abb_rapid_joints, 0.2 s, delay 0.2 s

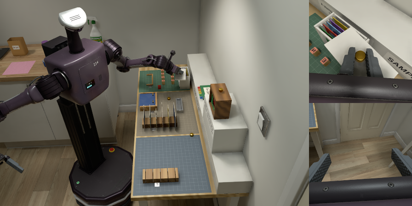R joints 117 137 -82 100 -74 29 -145, 288 -619 1080, 87 16 -46, 30 -92 25, 110. L joints -27 36 32 133 -13 -96 -103, 363 537 962, 23 74 -63, 96 -29 1, 19. Torso joints 689. Base. Camera 1110 -780 1879, -47 63 -61, 82 56 -5
T_ROB_R: MoveAbsJ [117.1,137.4,-82.1,99.7,-74.0,29.2,-145.2], vmax, fine, tool0;
T_ROB_R: g_MoveTo 110.0;
T_ROB_L: MoveAbsJ [-26.8,35.6,32.1,132.6,-13.3,-96.3,-102.6], vmax, fine, tool0;
T_ROB_L: g_MoveTo 18.6;
Set_torso [688.7];
Set_base [0.0,0.0,0.0];

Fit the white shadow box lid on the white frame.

T_ROB_L: MoveAbsJ [-28.4,33.7,38.6,129.1,-13.3,-95.3,-103.4], vmax, fine, tool0;
T_ROB_L: g_MoveTo 0.0;
Set_base [0.1,0.0,0.0];
